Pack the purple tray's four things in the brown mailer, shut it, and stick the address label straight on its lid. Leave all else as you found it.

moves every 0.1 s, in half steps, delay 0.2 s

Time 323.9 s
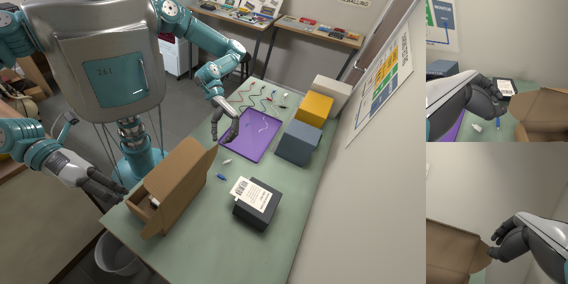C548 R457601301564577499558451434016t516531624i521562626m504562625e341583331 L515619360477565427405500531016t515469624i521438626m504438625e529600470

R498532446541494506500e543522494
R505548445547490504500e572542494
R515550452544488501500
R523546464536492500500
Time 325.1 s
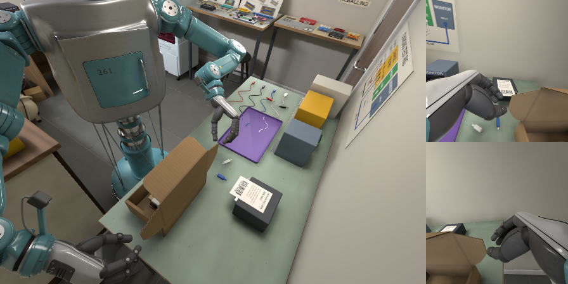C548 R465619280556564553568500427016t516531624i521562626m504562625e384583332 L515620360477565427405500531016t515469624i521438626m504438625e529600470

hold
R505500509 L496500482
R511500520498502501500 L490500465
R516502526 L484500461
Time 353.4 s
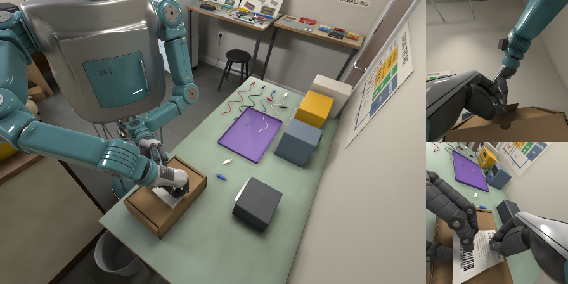C548 R483639322500600500599500514000t514544623i521548625m505548624e391581334 L467634335530537412441580514015t515469624i522439625m504439625e480635441

L497498500
hold
L498500501
L498500501
Lt500500501
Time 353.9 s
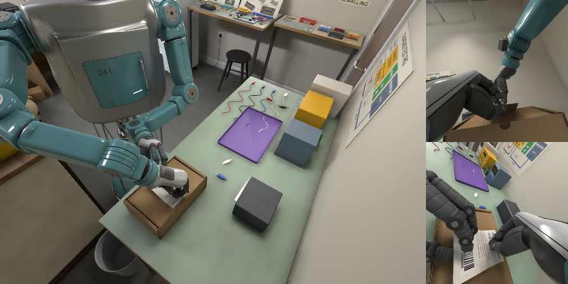C548 R483639322500600500599500514000t514544623i521548625m505548624e391581334 L466634335530537412441580514014t516468624i522439625m504439625e479635441

Lt498500500
hold
hold
hold
hold
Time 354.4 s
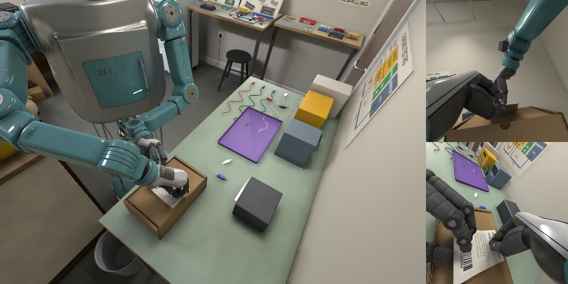C548 R483639322500600500599500514000t514544623i521549625m505548624e391581334 L466634336529537412441580514014t516468624i522439625m504439625e479635441

L503502498
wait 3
L492502503
R497512500 L486500511
R496500501 L492496522503502500500
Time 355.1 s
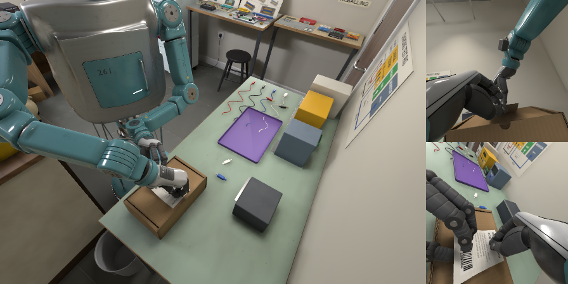C548 R483639322500600500599500514000t514544623i521549625m505548624e391581334 L466634335529537412441580514014t516468624i522439625m504439625e480635441

R494488502 L505490535507504499500
R485482510t505528485 L523482551514508499500e549498548
R475484517 L539474566519510498500e570490562
R471498521 L547470572520512499500e579484570
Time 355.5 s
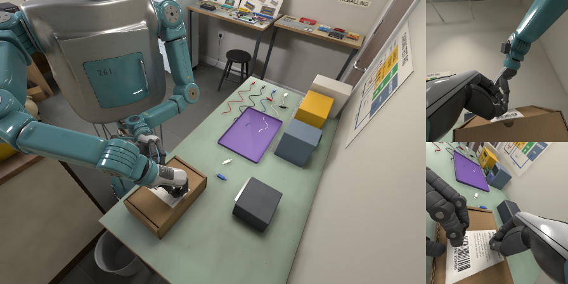C548 R482638322500600500599500514000t514544623i521549625m505548624e390581334 L465633340528539412441579517014t516468624i522439625m504439625e481637445

R472510520 L549470571520512499500
R482522512 L540474557516510498500
R492526506 L528482542512508498500
R498518501t504521490i499485493m499495497e500502500 L515490522507504499500
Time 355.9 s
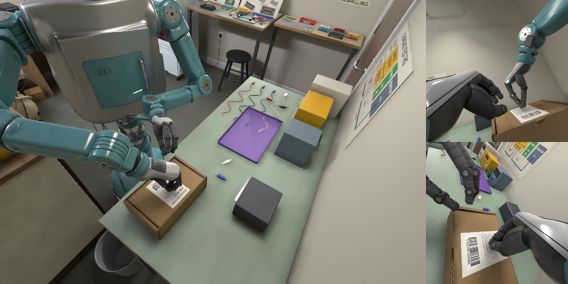C548 R476637326500600499599500514000t514545623i521549625m505548624e383579331 L474628355521552417444576533014t516468624i522439625m504439625e497633459

R499510498t503513494i500491496m499498499 L505498506
R497498500t504522488i499485492m499495497
R494486499t506528485i500481490m500493496
R485482510
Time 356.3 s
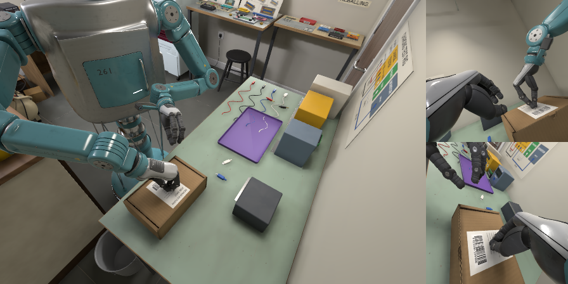C548 R475639327500600500599500514000t513543623i519549625m504548624e382580331 L477625361518556419446574540014t516468624i522439625m504439625e502631465

R475486520i497481490m502492496
R469498522
R471510521t506525487
R480522513t505525487i497481490
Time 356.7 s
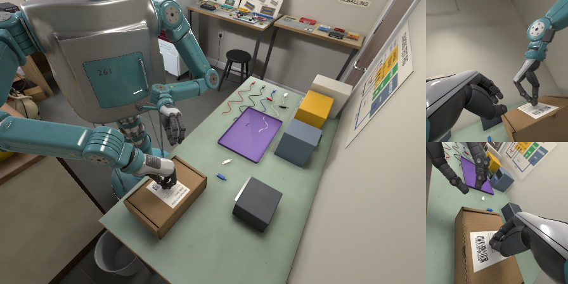C548 R472637329500600500599500514000t512547622i521549625m503548624e378578329 L478625361518556419446574539014t516468624i522439625m504439625e502631465

R492526506t504522489i497483492m499493496
R498518501t502514493i498488495m498496498
Rt501506496i499494497m498499499
R498512501t501498499i500501500m499502501
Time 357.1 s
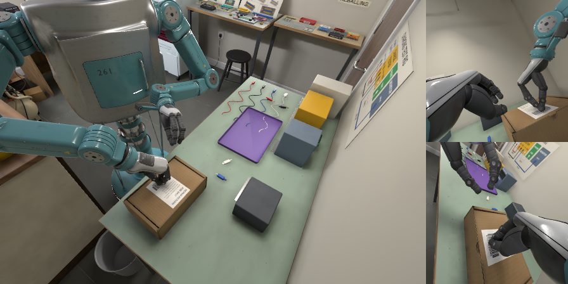C548 R468640332500600500599500514000t514546622i522549625m506549624e374579329 L477625361518556419446574539014t516468624i522439625m504439625e502631465

Rt500496500i499503501m499503502
Ri500503501m499503502
hold
R499508498t500499500i501503501m499503502 Lt500503500i500497500m500496500
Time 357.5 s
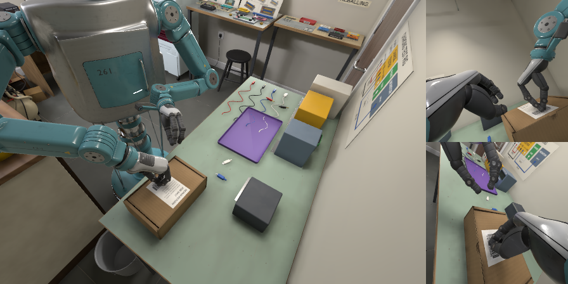C548 R468640332501600500599499514000t513543622i522548624m503549624e374579329 L477625361518556419446574539014t516468624i522439625m504439625e502631465

R497488500t500494500i502507502m499508502 Lt500507500i500492500m500492500
R498466497t500485501i502516503m499513502e495476497
R496450485t500481502i501519502m499520502
R489448470t501485502i500517501m500514500
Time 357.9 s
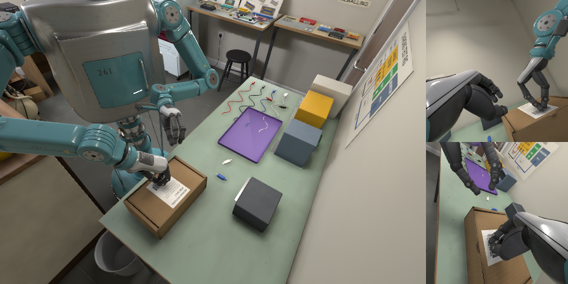C548 R468638332500600500599500514000t513540622i523553626m502554626e373579329 L478625361518556419446574539023t515472624i522435625m504434625e502631465

R478456446t501492501i499509499m501509500 Lt500501500
R469464425i498503499m502503499
R467468417t501500500i498500499 L500500500
R468468418m501500499
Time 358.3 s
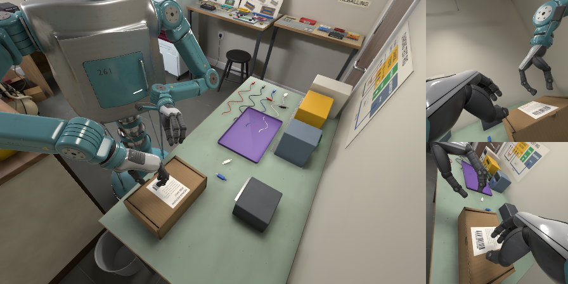C548 R464628324500600500599500514032t514523624i523570627m502570626e371574328 L478625361518556419446574539029t515475624i522431625m504431625e502631465

R473474434
R480482452500500500500
R490490475t501501501i499499500m500499500
Ri499499499
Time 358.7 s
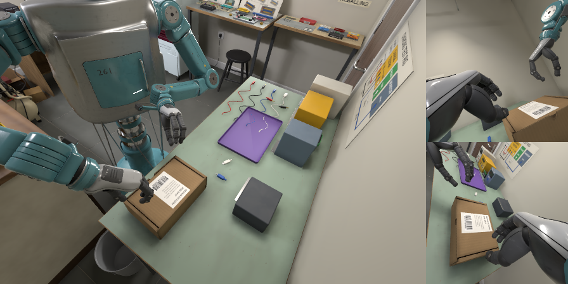C548 R458622308500600500599500514032t514523624i522570626m504570625e368573327 L478625361518556419446574539029t515475624i522431625m504431625e502631465

hold
hold
hold
hold
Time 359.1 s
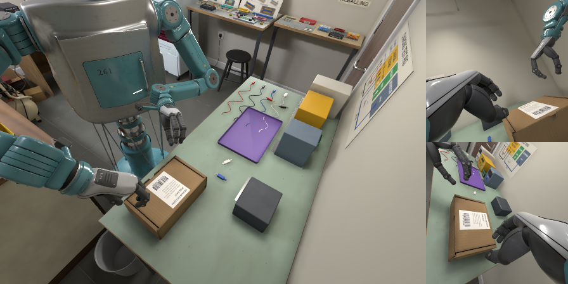C548 R457621306500600500599500514030t515524625i521569625m504569625e368573327 L478625361518556419446574539029t515475624i522431625m504431625e502631465

hold
hold
hold
hold
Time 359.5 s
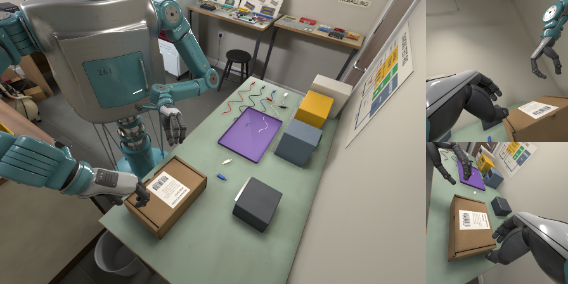C548 R457621306500600500599500514030t515524625i521569625m504569625e368573327 L478625361518556419446574539029t515475624i522431625m504431625e502631465

hold
hold
hold
hold
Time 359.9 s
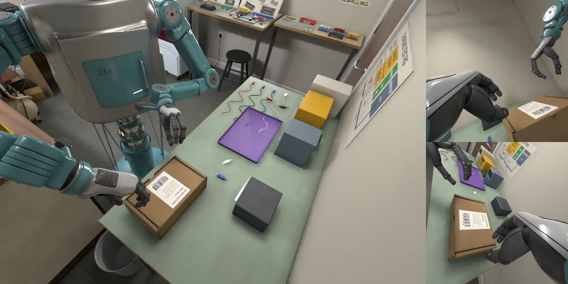C548 R457621306500600500599500514030t515524625i521569625m504569625e368573327 L478625361518556419446574539029t515475624i522431625m504431625e502631465

done
